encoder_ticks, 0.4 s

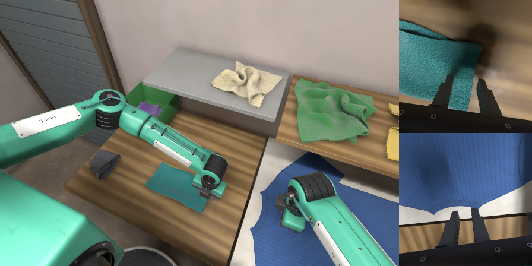R joints 86 90 -98 124 -100 76 -55, 424 -461 168, 9 -1 -100, -100 -1 -9, 20. L joints 78 -15 -111 73 84 -77 90, 454 -197 29, 0 12 -99, -2 -99 -12, 38. Torso joints 689. Base. Camera 119 -328 808, 60 27 -75, 41 -91 -1
3026,3067,932,3458,905,2912,1427,20,2941,1875,787,2882,3006,1172,3077,38,689,0,0,2048

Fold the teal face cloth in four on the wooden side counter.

3026,3066,932,3458,905,2911,1427,20,2938,1874,785,2879,3004,1174,3075,38,689,0,0,2048
